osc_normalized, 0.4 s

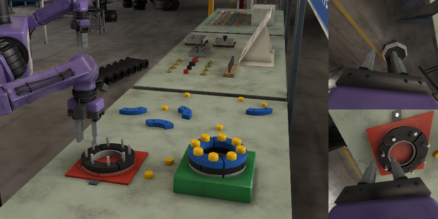R 282 -397 80, 0 0 -100, 84 -54 0, 44. L 350 421 182, 0 0 -100, 26 -97 0, 44. Base. Camera 198 -1514 595, 25 90 -36, 96 -27 0

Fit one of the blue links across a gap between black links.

[0.259, 0.435, 0.067, -0.007, 0.001, -0.350, -0.18, 0.000, 0.000, 0.000, 0.000, 0.000, 0.000, 0.07, 0.000, 0.000, 0.000]
